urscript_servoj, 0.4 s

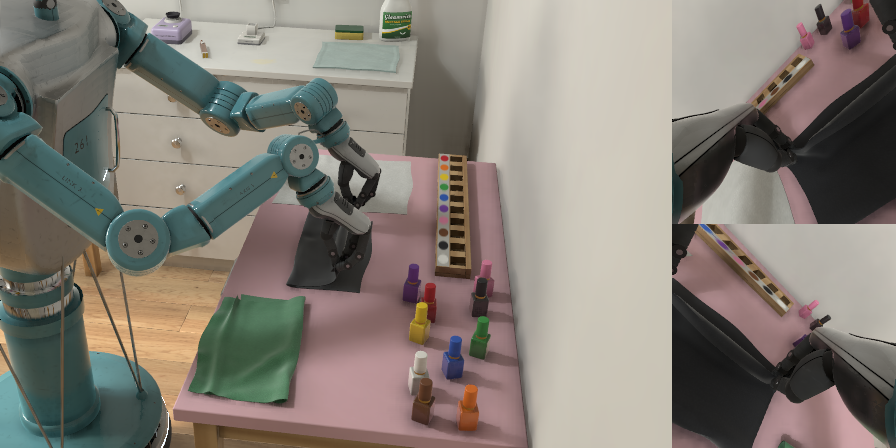R joints 65 12 -45 81 22 -88 40, 639 -97 807, -9 0 -100, 100 1 -9, 0, tips 15 36 123, 21 46 124, 5 44 124. L joints 62 11 -40 83 19 -90 37, 637 108 808, -10 0 -100, -100 -1 10, 0, tips 15 -39 125, 22 -50 126, 3 -46 125. Torso joints 200. Base. Camera 756 -1247 1560, -10 86 -51, 99 13 3
servoj([1.1300, 0.2087, -0.7768, 1.4198, 0.3899, -1.5383, 0.6974]) # right
rq_move(255) # right
set_thumb([0.015, 0.036, 0.123]) # right
set_index([0.021, 0.046, 0.124]) # right
set_middle([0.005, 0.044, 0.124]) # right
servoj([1.0861, 0.1934, -0.6939, 1.4414, 0.3389, -1.5701, 0.6433]) # left
rq_move(255) # left
set_thumb([0.015, -0.039, 0.125]) # left
set_index([0.022, -0.050, 0.126]) # left
set_middle([0.003, -0.046, 0.125]) # left
set_torso([0.200])
set_base([0.000, 0.000, 0.0000])

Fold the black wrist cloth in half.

servoj([1.2105, 0.1292, -0.7631, 1.1443, 0.4553, -1.4897, 0.6022]) # right
set_thumb([0.020, 0.069, 0.105]) # right
set_index([0.017, 0.023, 0.111]) # right
set_middle([0.006, 0.033, 0.117]) # right
servoj([1.1653, 0.1265, -0.6815, 1.1837, 0.3943, -1.5180, 0.5658]) # left
set_thumb([0.021, -0.079, 0.102]) # left
set_index([0.017, -0.021, 0.110]) # left
set_middle([0.006, -0.033, 0.117]) # left
